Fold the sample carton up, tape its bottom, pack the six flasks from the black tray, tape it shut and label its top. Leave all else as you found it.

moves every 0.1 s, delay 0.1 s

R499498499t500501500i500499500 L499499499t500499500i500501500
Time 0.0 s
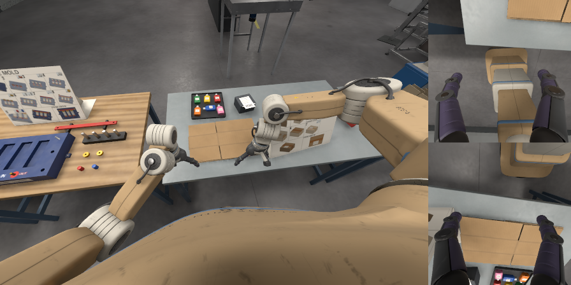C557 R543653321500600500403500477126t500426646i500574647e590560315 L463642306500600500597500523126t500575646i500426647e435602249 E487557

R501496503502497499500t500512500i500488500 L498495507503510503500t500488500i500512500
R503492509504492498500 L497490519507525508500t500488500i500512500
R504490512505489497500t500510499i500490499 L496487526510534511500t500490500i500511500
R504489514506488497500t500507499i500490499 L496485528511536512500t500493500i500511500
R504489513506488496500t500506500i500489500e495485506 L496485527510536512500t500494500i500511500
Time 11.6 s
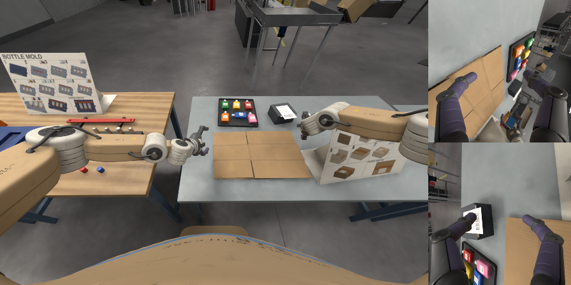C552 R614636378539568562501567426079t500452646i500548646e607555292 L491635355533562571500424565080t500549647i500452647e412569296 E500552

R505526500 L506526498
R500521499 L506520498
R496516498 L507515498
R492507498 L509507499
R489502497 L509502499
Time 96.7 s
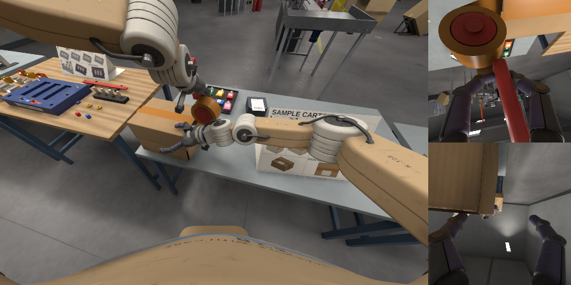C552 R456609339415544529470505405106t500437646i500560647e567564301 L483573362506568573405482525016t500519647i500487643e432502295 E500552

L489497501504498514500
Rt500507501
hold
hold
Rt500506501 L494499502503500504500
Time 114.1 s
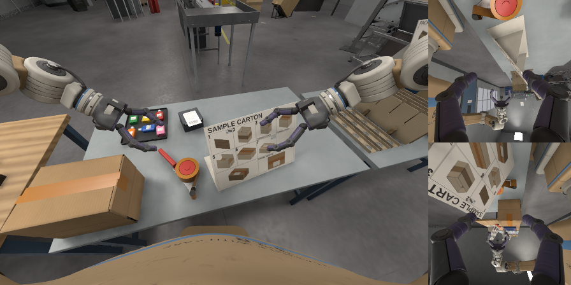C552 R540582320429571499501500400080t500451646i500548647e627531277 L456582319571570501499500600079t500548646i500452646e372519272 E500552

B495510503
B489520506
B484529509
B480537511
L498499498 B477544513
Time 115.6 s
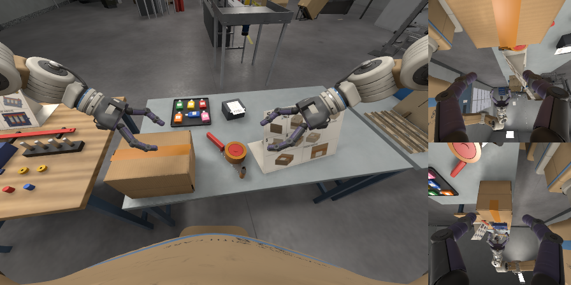C552 R540582320429571500501500400080t500451646i500548647e628531278 L457582319571570501498500600079t500548646i500452646e374519273 E500552

B500533509
B500545513
B500553516
B500558517
B500558517
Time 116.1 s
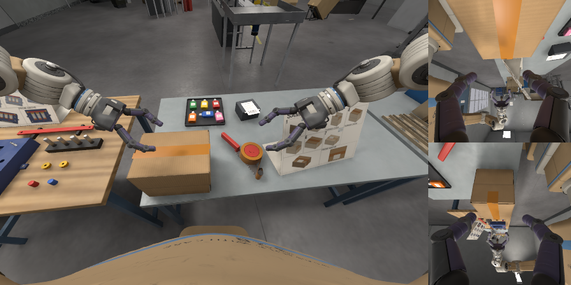C552 R539582320429571499501500400080t500451646i500548647e626531278 L455582319571570501498500600079t500548646i500452646e371519272 E500552

B500555516
B500546514
B500537511
B500521507
hold
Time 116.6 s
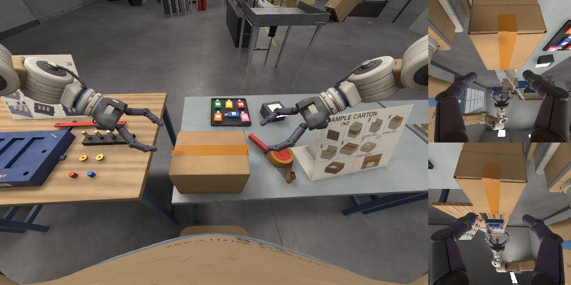C552 R540582320430571500501500400080t500451646i500548647e628531277 L457582319571570501499500600079t500548646i500452646e373519272 E500552

hold
hold
hold
hold
hold
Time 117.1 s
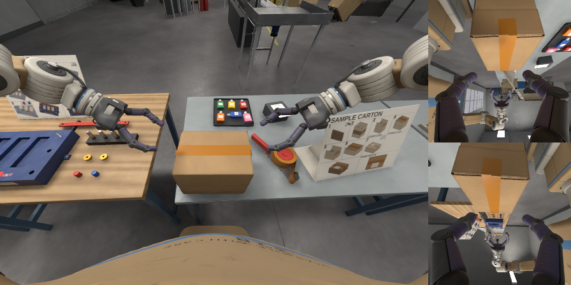C552 R539582320429571499501500400080t500451646i500548647e626531277 L456582319571571501499500600079t500548646i500452646e372519272 E500552

hold
hold
R500500499e499505502 L501500499e500506503
R500506499e498519504 L500506499e497525504
R500515499e497534506 L500515499e496543505
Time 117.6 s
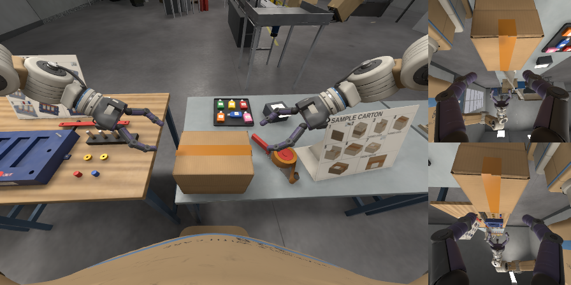C552 R539582320429571500501500400080t500451646i500548647e626534278 L456582319571571501499500600079t500548646i500452646e371523273 E500552

R500521499e496541506 L500521499e498550506
R500521499e496541507 L500521499e499549506
R500518498e495537507 L500518498e501544506
R499510498e495527506 L500510498e503534507
Re495514505 L500502499e503520506
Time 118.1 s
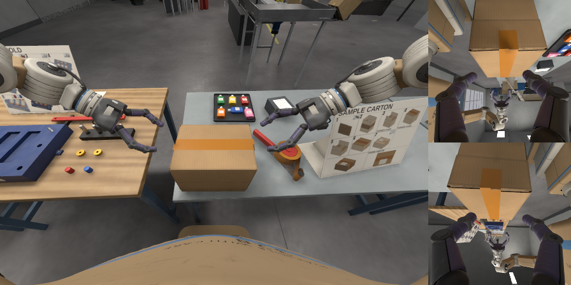C552 R540582319429571500501500400080t500451646i500548647e625543279 L456582318571571501498500600079t500548646i500452646e371536274 E500552

hold
hold
hold
hold
R507521511499500501500 L496523506498501499500
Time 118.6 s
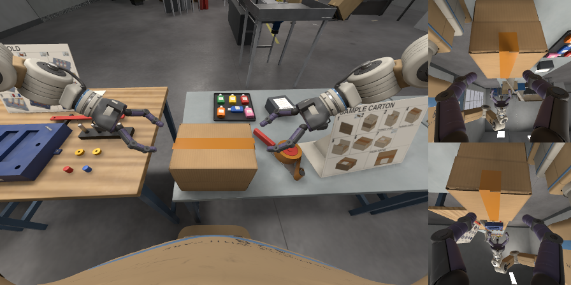C552 R539582319429571500501500400080t500451646i500548647e625544280 L456582318571571501499500600079t500548646i500452646e371538275 E500552

R513544522498500501500 L493547512496501498500
R512556516 L496556515499501500500
R508557504502501499500 L500553514503500502500
R504535497 L502531507
R502511496 L501510501
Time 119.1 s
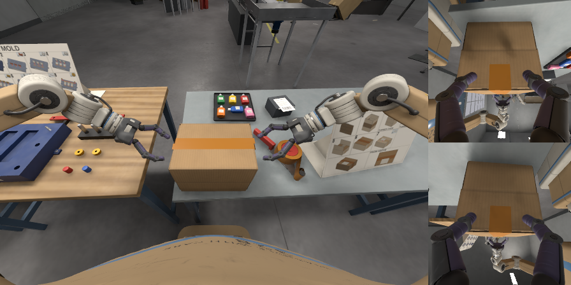C552 R544606325429570499501499400080t500451646i500548647e623553279 L454606324571570499500502600079t500548646i500452646e374547278 E500552

R500500498501500499500
R500499499
hold
L500498499501500500500
R499499499
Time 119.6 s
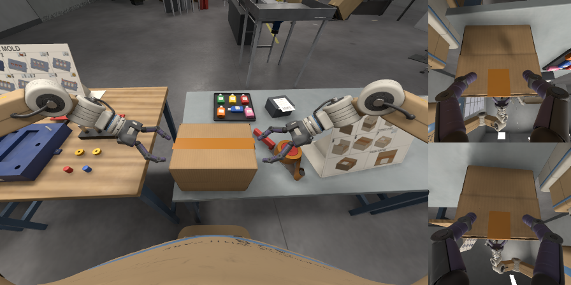C552 R544607325429571499501500400080t500451646i500548647e623554279 L455607325571571500500501600079t500548646i500452646e375548279 E500552

hold
hold
hold
R493504499 L508505498
R487510498 L515510497
R485511498 L516511497500499500500
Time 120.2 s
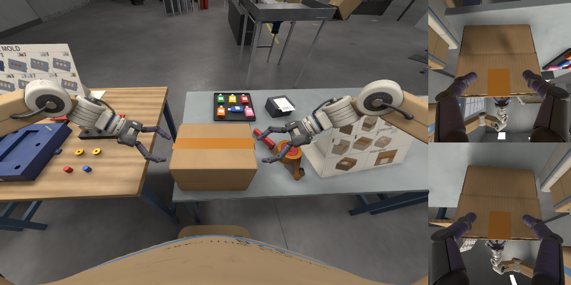C552 R543608325429571500501500400080t500451646i500548647e623555280 L456608325571571500500500600079t500548646i500452646e375549279 E500552

R487508499 L514508497
R489504498 L511504497
R492500498500500500500 L508500498
L507499499
Li500502501
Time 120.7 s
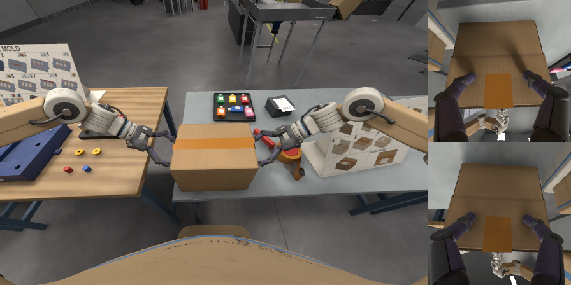C552 R538612325430571499501500400081t500450646i500548647e620557282 L461612324570571500500500600081t500548646i500450646e378552281 E500552

Rt500502500 Lt500501501i500503502
hold
R494496498500500503500 L506497499500499498500i500504502
R494486496498500511500 L505487497499499490500
R495475493496500519500 L504475495496498481500
R495474492491502522500t500503501 L504473493492497478500t500497500i500508501
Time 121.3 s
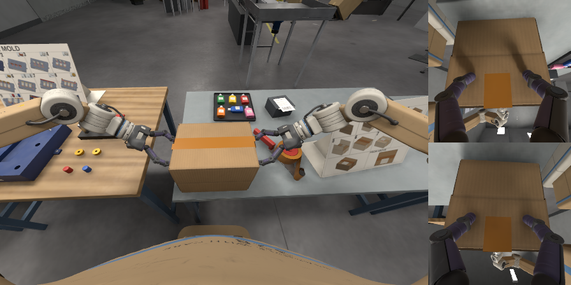C552 R538607324421562497501497400081t500450646i500548646e622558278 L461607323579562498500504600082t500548646i500450646e375553278 E500552

R494479491487503521500 L504479492487497479500t500493500i500514500
R494485493483503518500 L504486494483496482500t500490499i500519499
R494490493480504515500 L505490495480495485500i500516500
R493493493479504513500 L505494495479494487500t500498500i500509501
R493495493479505513500i500502501 L505495496479492488500t500507500i500495502
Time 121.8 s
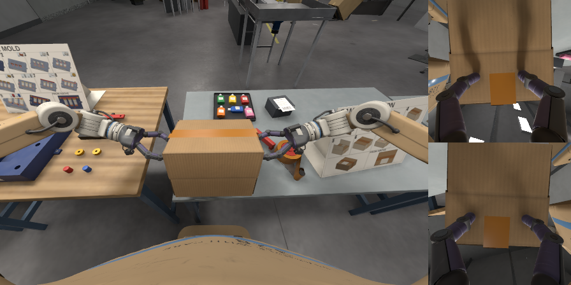C552 R538600321407536490498469405080t500450646i500546646e623562275 L461600320593535489500532595063t500539646i500459645e374557275 E500552

R493496494478506512500t500505500 L505497497479492489500t500509500i500491502
R493497495479506511500i500503501 L505498497479492490500t500507500i500490503
R494498496479507510500 L506499497479491490500i500492503
R494499496478509509500 L506500496478490491500
R494501496478510508500t500498500i500500502 L505501496478489493500
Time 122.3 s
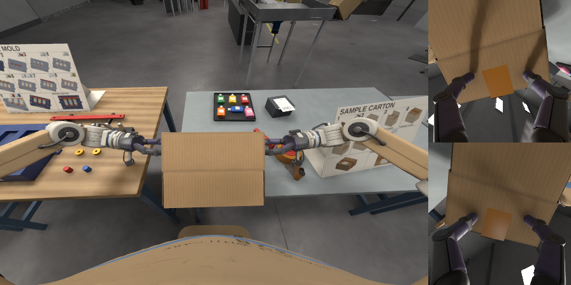C552 R538599319401512490500434425079t500454646i500549646e622570272 L461599318599511491499566575085t500548646i500446646e375566271 E500552

R494502496477511507500 L505502497477489494500i500504502
R494502497478511505500t500498500i500499502 L505503498477489495500i500507502
R495503498477511504500i500499502 L505504497477488496500i500510502e497515479
R495504498478511503500t500499500i500499502 L506504497478488497500i500512502e496512478
R494505497478511502500i500499502 L506504498478488498500i500513502
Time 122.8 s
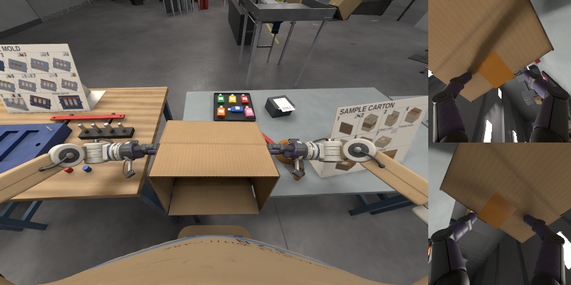C552 R538601319400498507499407463080t500452646i500549646e622582259 L461601318600498509499593537087t500549646i500445646e373576258 E500552

R494505497477511501500 L506505498477489499500i500512502
R494504498476511500500 L506505498477489500500i500510502
R493505498477510499500i500499502 L507505498477490501500i500507502
R493505498477510498500i500499502 L507506498476490502500
R493505499477509497500e502503488 L507506499477491503500i500502502
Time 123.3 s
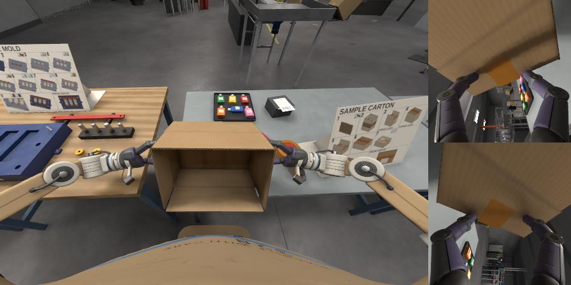C552 R538604319403501524499400501080t500451646i500548646e622587249 L461604318597501525500600499076t500549646i500456646e372579250 E500552

R493505499476508497500t500501500 L507506499476491504500i500500502
R493505499477508496500 L508506500476492504500i500499501
R493505500477507495500t500502500i500501502 L508506500476493505500i500498501
R493506500477506495500 L508506500477494505500i500497501
R493506500476506495500 L507506500477495505500i500496502
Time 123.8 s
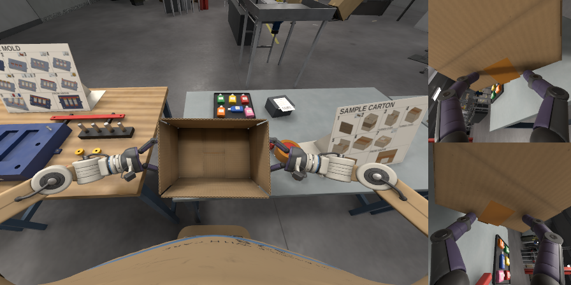C552 R538608320408518535499410544080t500451646i500548647e624587244 L461608320591518537500590456076t500549646i500456646e370578246 E500552

R493507500476506495500 L507507500476495506500i500496502
R493508501477504494500t500503500i500497500 L508508501476496506500i500497502
R493510502476503494500t500506500i500490499 L508509502476497506500
R493512503476503494500t500511500i500483499 L508511503476498506500i500499501
R494512504476502493500t500513500i500481499 L508513504476498506500
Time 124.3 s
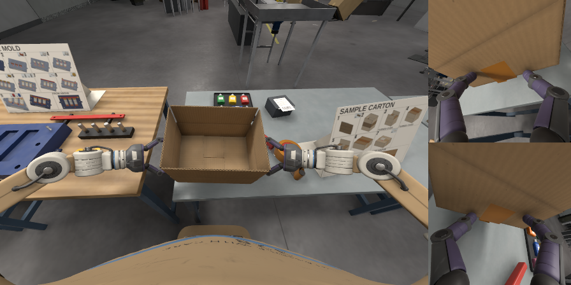C552 R538614322415541533500438579078t500452646i500547647e623586249 L461614321585541534502562422080t500549646i500452647e370577250 E500552

R494513504477501494500t500508500i500488500 L508513505476498506500
R493516504476501494500t500499500i500497500 L508515506475498506500i500498500
R493519505475500494500t500496500i500502501 L508517507475498505500t500498501i500497500
R493523506475499494500t500495500i500504501e478488543 L508521508476499505500t500497501
R493525505477499494500t500494500i500506501e478484542 L508524508478499505500t500496501i500496499
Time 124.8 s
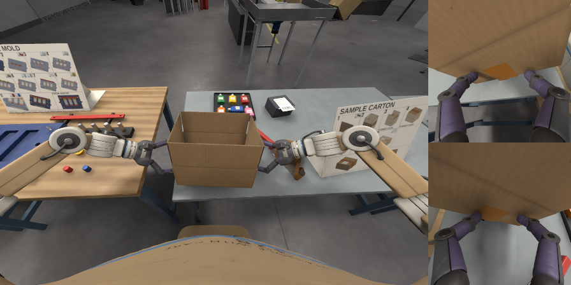C552 R538624325422561514500478598061t500460646i500538646e617583265 L461625324578561514501522402080t500551646i500454647e378577266 E500552

R494525502483499495500i500505501e481487532 L508524504483499504500i500496499
R494521500491499497500t500495501i500504501e484495520 L507521501490500502500t500496501
R494513498496499498500i500504501 L507512500496500501500i500498500
R494505498 Lt500495500
Rt500497500i500504501 Li500500501
